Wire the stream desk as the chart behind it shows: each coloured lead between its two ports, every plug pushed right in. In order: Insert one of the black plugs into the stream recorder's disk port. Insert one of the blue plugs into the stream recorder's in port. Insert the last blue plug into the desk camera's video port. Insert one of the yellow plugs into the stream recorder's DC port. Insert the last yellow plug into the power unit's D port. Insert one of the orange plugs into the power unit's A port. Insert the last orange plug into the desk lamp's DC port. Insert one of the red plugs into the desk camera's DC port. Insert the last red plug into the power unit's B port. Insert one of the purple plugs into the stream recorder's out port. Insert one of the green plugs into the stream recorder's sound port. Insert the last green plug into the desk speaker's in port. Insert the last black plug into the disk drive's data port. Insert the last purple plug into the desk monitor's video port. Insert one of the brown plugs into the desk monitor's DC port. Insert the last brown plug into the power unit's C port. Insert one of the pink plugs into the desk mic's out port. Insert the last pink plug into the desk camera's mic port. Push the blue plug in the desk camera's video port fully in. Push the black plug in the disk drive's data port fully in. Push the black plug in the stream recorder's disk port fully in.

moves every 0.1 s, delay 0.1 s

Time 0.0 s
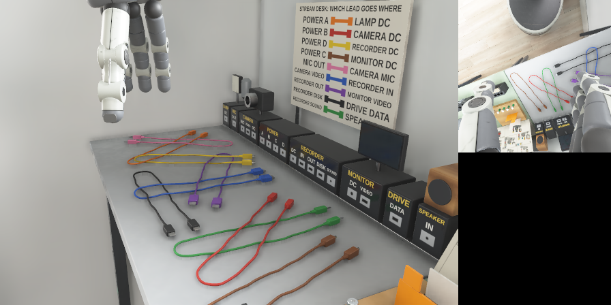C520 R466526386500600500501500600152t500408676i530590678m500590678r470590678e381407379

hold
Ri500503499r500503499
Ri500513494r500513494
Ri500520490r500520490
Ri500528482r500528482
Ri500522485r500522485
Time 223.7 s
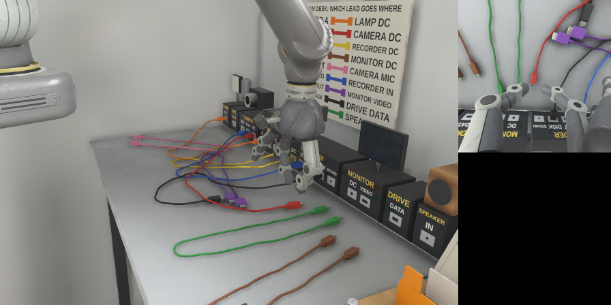C520 R534586444499600501458498591020t500477676i530624657m500521678r470625657e474445414

R496519499500495500500e506511495
R497519500
R498516500
R500511500
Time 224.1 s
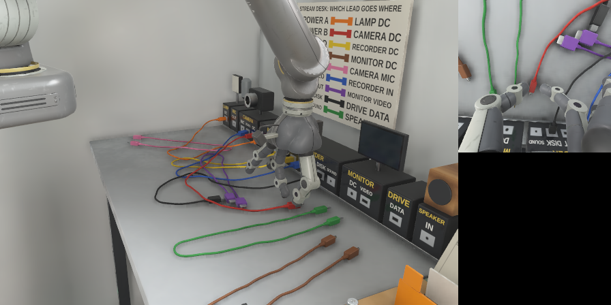C520 R533594443499600501454498589020t500477676i530624657m500521678r470625657e477450413

R500506500
R500503500m500500501
Rt500499501
hold
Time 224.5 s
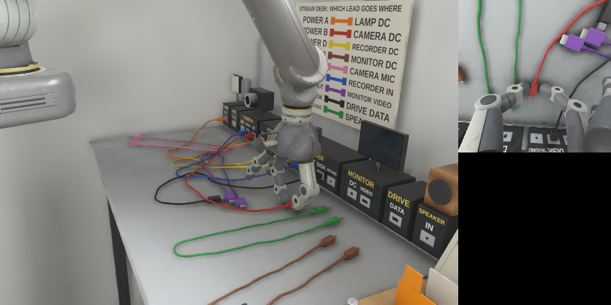C520 R533596443499600501454499589020t500478675i530624657m500521678r470625657e478451413

R499503500501499500500t500503501m500495500
hold
Rt500503501m500495500
Rt500504501m500495500
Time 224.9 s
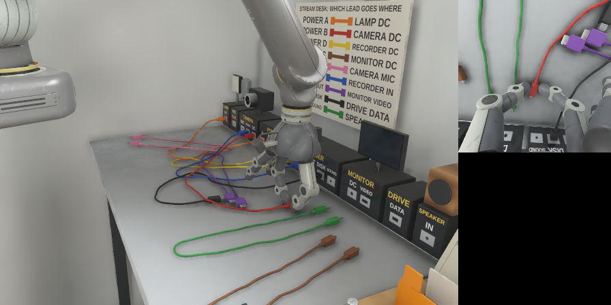C520 R533596443500600501453499588013t500480676i530624657m500517678r470625657e477450413

R499503502t500504500m500495500
Rt500505500m500499500
Rt500506498i500498502m500491496r500498502
Rt500512495i500496504m500481491r500495505
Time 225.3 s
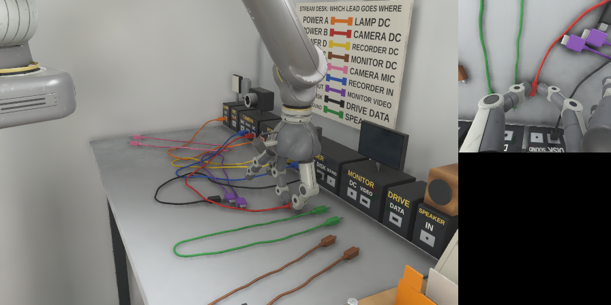C520 R533595443500600501453499588011t500481676i530624657m500515679r470625657e477450413

Rt500516492i500493506m500473486r500493506
Ri500492506m500475488r500492506
R499502501t500516493i500492506m500475488r500492506
R499500501i500492506r500492506
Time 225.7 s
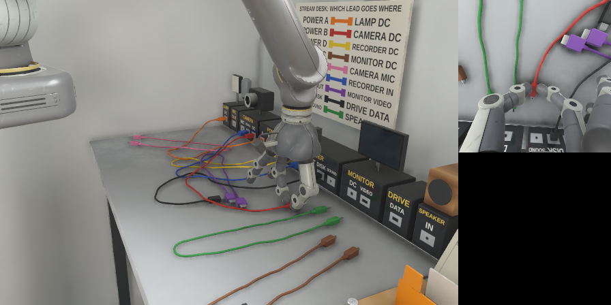C520 R533596443500600501453499588007t500483675i530616664m500513677r470616664e477451413

R499496501i500492505r500492505
R499490500i500492505r500492505
R499483500i500492505r500492505
R499478500i500492505r500492505
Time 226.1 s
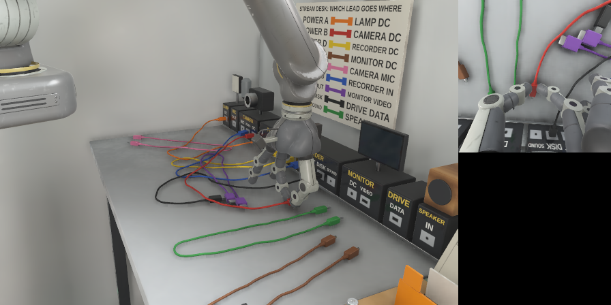C520 R533592443499600502453498588007t500483675i530607670m500513677r470607670e476448412

R496473500i500492505r500492505
R490468501i500491504r500493504
R483465502
R477464501500499500500
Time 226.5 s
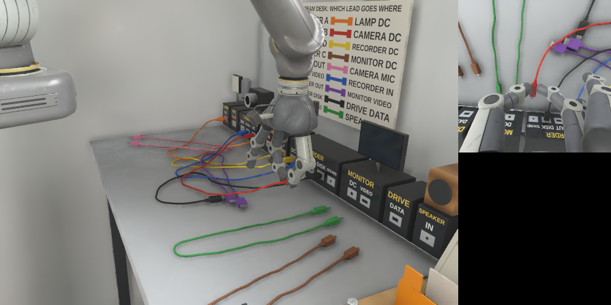C520 R528578443500600502453498588007t500483675i530596675m500513677r470598675e467437412

R473463503
R471463504501499501500
R469463510501499501500
R467464517501498501500
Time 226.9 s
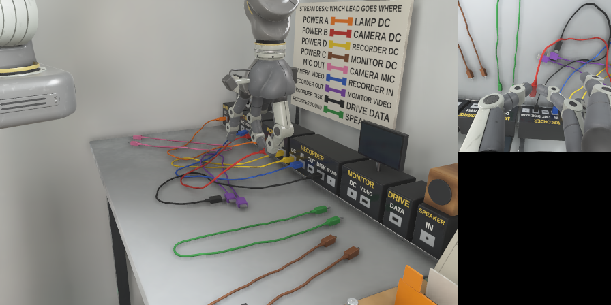C520 R515561446500600503451498587007t500483675i530595676m500513677r470598676e452423413

R466468525
R466473533501499501500
R468481541501498500500
R472489547e488492516
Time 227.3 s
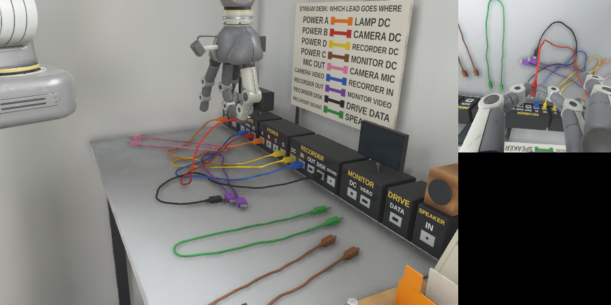C520 R500549460501600504449497586007t500483675i530595676m500513677r470598676e437413421

R479498551501499501500e503500514
R489508553502498501500
R497516553
R503523552501499500500
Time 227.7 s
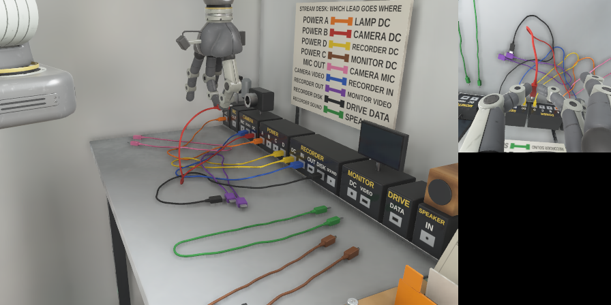C520 R494550480500600505447496585007t500483675i530595676m500513677r470598676e440414426

R509527549502498500500
R512529546
R517531541503499500500
R523533535504498501500
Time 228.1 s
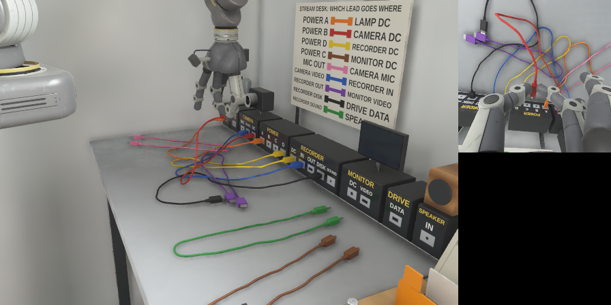C520 R500565504499600507445494584007t500483675i530595676m500513677r470598676e461428440

R526533528505498501500
R527532523505499501500
R526529520505499501500
R523526517504499501500
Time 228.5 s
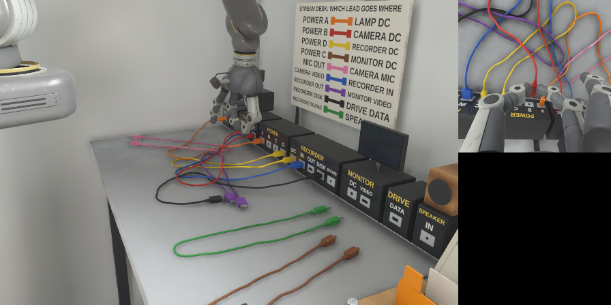C520 R509577515496599512444488582007t500483675i530595676m500513677r470598676e472440444

R520523513503500500500
R517519510
R513513507
R509508504
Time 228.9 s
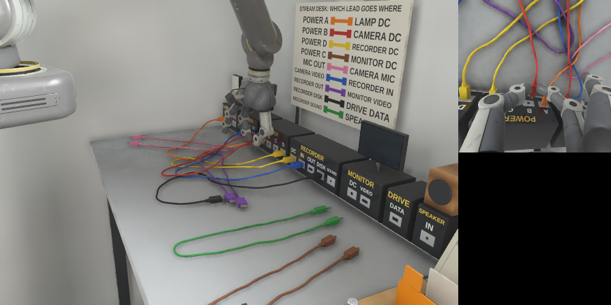C520 R518588521495599515444485581007t500483675i530595676m500513677r470598676e481454448

R505504502
hold
hold
hold
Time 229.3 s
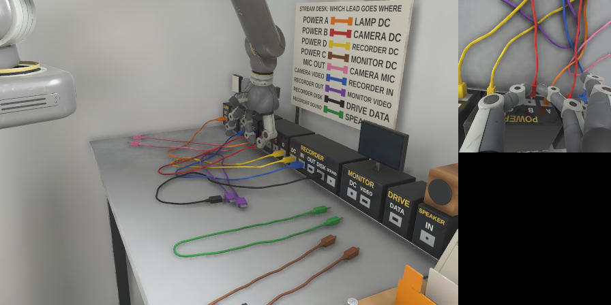C520 R519589522495599515444485581007t500483675i530595676m500513677r470598676e481456449

R501500500501501499500
R503501501501503499500
R504501502501505499500
R505501502501504499500
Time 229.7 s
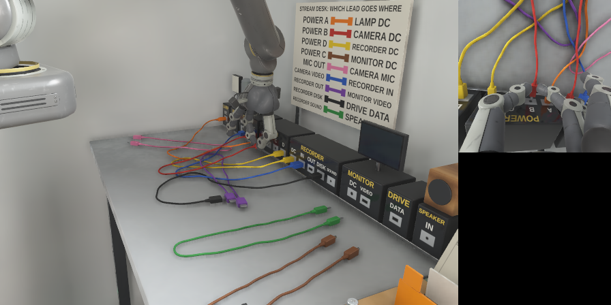C520 R520589522497599517447484583007t500483675i530595676m500513677r470598676e481455449

R505501502501502499500
R505500502
R504500502
R503500502
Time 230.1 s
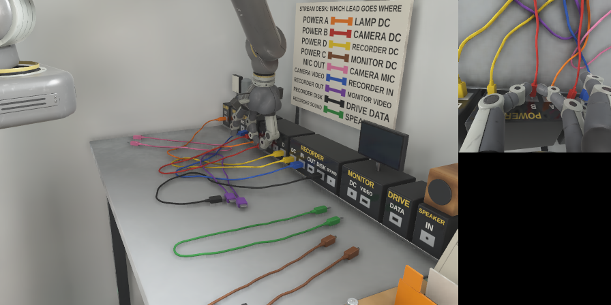C520 R522589523498598517449484584007t500483675i530595676m500513677r470598676e481456450

R503500501
hold
hold
hold
R503500501t500519492i500499501m500470485r500499500
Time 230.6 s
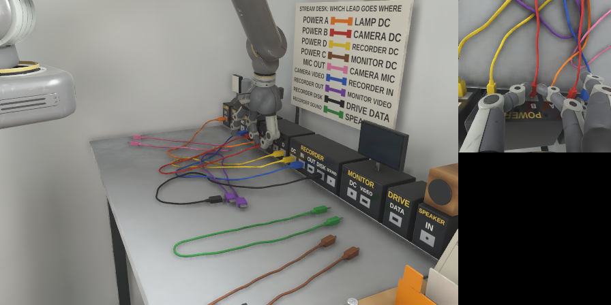C520 R522589523498598517448484584007t500483675i530595676m500513677r470598676e482456450

R505500502500499499500t500520491m500469484
R506500502500498499500r500499500
R507500503r500498501
R508500504501498500500
R509500504501497499500
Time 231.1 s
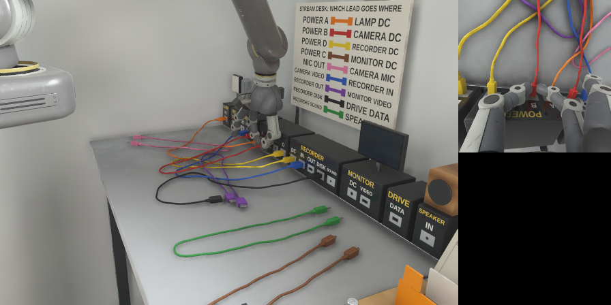C520 R523589523498598517446484583007t500483675i530594676m500513677r470596676e482457449

R509500504500498499500
R509499504500499499500
R508500504
hold
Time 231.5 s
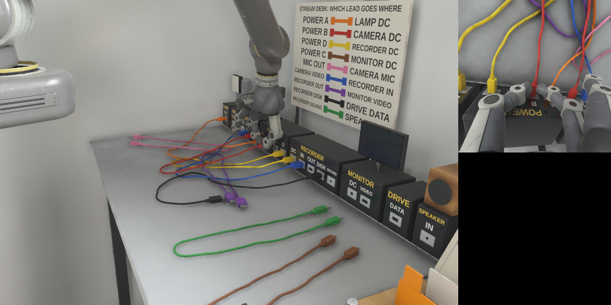C520 R524589523498598517444484581007t500483675i530594676m500513677r470596676e482458449

hold
R504500502
R500500501t500515494m500476489
R500500501t500505498m500491497r500499500
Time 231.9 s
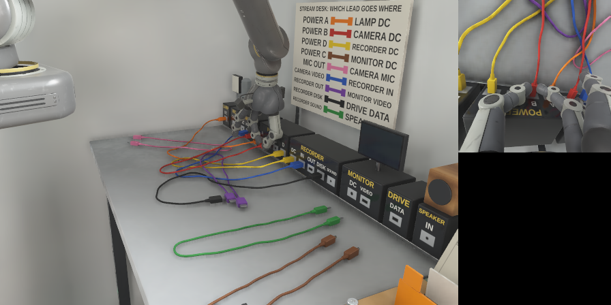C520 R524589523498598518444485581007t500483675i530594676m500513677r470596676e482458449

Rt500499500m500501500r500501500
Rt500498500m500502500r500501500
Rt500498500m500502500
hold
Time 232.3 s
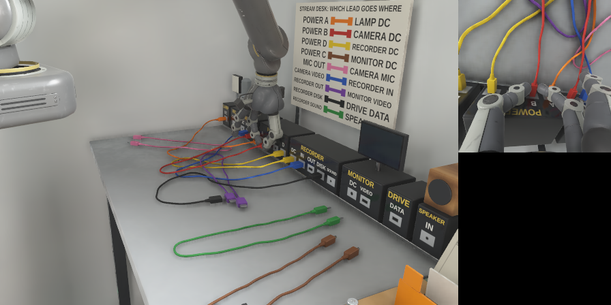C520 R524589523499598517444485581012t500481675i530594676m500516678r470597676e482457449

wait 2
R500500500t500499499r500500499
R499498499
R497495498
R492489495
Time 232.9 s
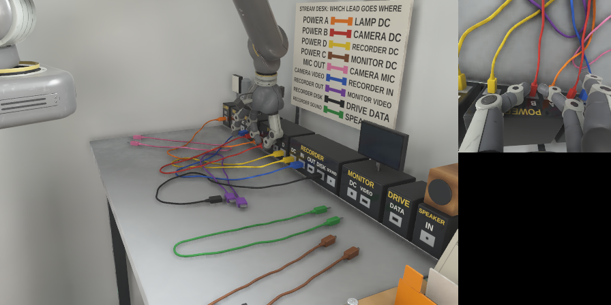C520 R523588523499598518444485581013t500479674i530594676m500516678r470596676e481456449

R487485490t500501501i500509496m500502500r500508496
R483486480500506500500t500500501i500519490m500503500r500518490
R481490470499514501500t500498501i500523486m500505500r500520488
R485494462498522501500i500519487r500518488
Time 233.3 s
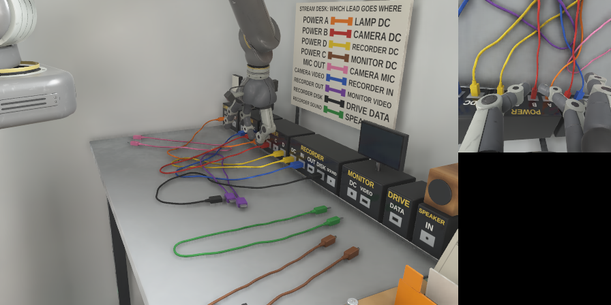C520 R516582515500599517453485587016t500479675i530610668m500518678r470611668e476445444

R491498456497529501500t500497501r500512491e483476492
R493500453496532502500i500508493r500508493
R494500452497533502500t500497500m500502500r500505496
R494500453497533502500m500502500
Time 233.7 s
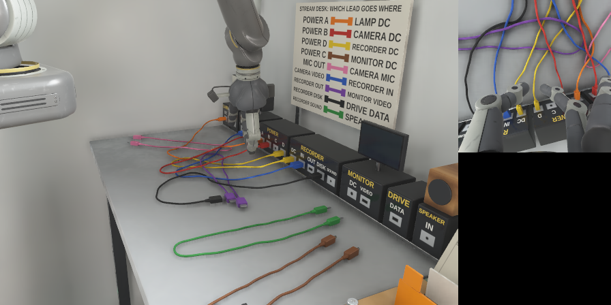C520 R513582494506599512499488599021t500477676i530622659m500521678r470623658e468435441

R494500452497533502500t500498500i500502498
R494500452497533503500
R494500452497533503500t500497500m500503500
R494500452498533503500
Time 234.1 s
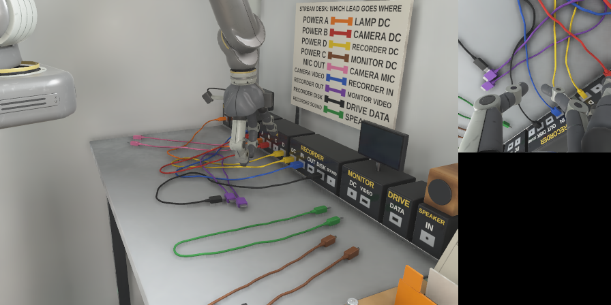C520 R510582475506600506544492590024t500475676i530624657m500523678r470625657e463430440

R495500453499532503500t500498500m500502500
R495501453499532504500
R495502457499529504500
R497504469499521502500
